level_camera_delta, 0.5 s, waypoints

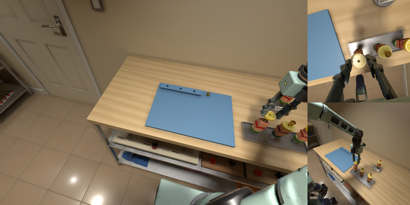R 479 490 342, 1 100 0, 97 0 -26, 45. Base. Camera 659, 0 78 63, 100 0 0

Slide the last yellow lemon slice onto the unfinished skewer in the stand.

R498526495500500500499 B500500500
